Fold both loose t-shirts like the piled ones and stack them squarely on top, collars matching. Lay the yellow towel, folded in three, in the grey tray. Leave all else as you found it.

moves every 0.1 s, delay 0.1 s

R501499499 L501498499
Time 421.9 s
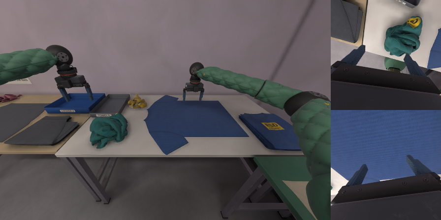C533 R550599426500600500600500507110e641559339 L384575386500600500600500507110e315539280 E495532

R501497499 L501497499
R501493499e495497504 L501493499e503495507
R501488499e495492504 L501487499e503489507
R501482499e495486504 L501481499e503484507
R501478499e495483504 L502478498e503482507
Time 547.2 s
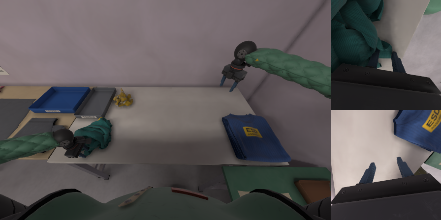C549 R595612386500600500555500416060e678566291 L371684314500600501497501400026e301559235 E500549

L500501501499500500495
L500501501499500500490
L500501501500500501494
L500501500500500501497
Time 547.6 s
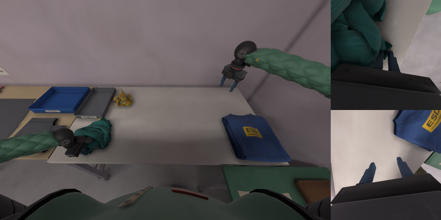C549 R595612386500600500555500416060e678566291 L371684315499600501497501400013e301560236 E500549

L501501501
L500501501500500500493
L500501501
L500501501500500500493
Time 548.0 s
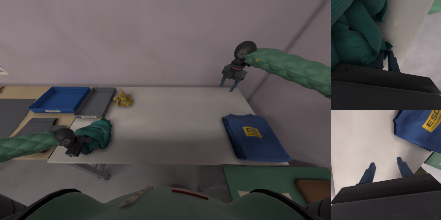C549 R595612386500600500555500416060e678566291 L371684316500600501497501400006e301560236 E500549

L501501501
L500501501
hold
L500502500499500500490
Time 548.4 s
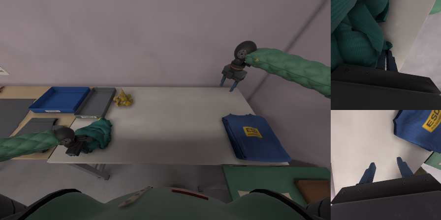C549 R595612386500600500555500416060e678566291 L371684317500600501497501400006e301560237 E500549

hold
L500501499
hold
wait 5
L503487500
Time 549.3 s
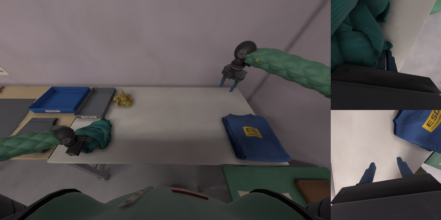C549 R595612386500600500555500416060e678566291 L371684317500600500497500400004e301560237 E500549

L506473501
L509464502
L508463502
L509463502
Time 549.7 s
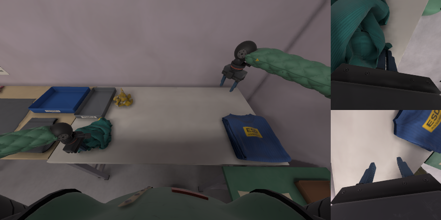C550 R595612385500600500555500416060e678566290 L374670318500600500497500400004e301558232 E500549

L508464502
L508464502
L508463503
L511463507501501500500
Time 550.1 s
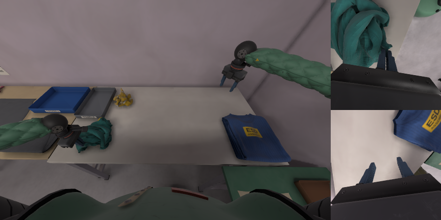C550 R595612386500600500555500416060e678566291 L377655319500600500497500400004e301557229 E500549

L514462510502500500500
L517461513503500500500
L517461514503500500500
L517462513503500500500
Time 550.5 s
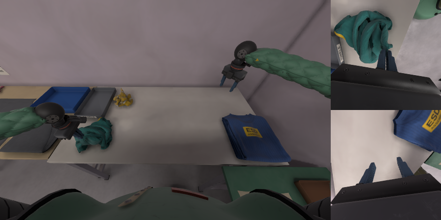C550 R595612386500600500555500416060e678566291 L383641324500600504497504400004e301556231 E500549

L516461513503500500500
L516461513503500500500
L516461513503500500500
L517461514503500500500
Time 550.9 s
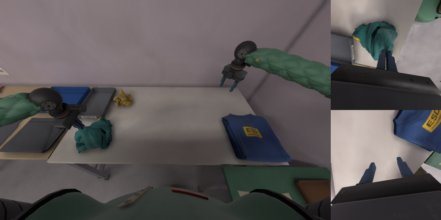C550 R595612385500600500555500416060e678566290 L390625330500600508497508400004e301556237 E500549

L516462513503500500500
L516461513503500500500
L516462513503500500500
L516462513503500499500
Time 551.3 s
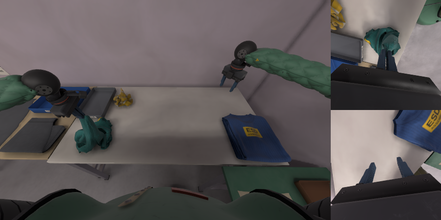C550 R595612385500600500555500416060e678566290 L396610336500599512497512401004e301555245 E500549

Re498502505 L517462513503501500500e503491530
L519461514504501500500
L522457516506500500500
L523458516506500500500
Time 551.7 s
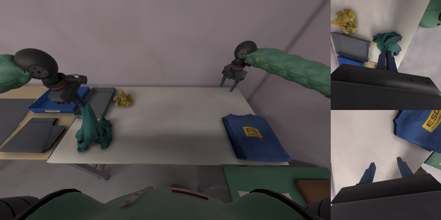C550 R595612385500600500555500416060e678566290 L404594342500598518497518402004e303551257 E500549

L522462515506500500500
L521462515506500500500
L522461515507500500500
L522461515507500499500e511484534
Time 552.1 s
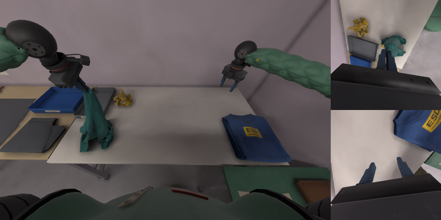C550 R595612385500600500555500416060e678566290 L414576349500596528497528404004e306546269 E500549

L522461515507500499500e512482533
L521460515506500500500e512481533
L522460515506500500500e514481534
L522461515506500500500e515481533
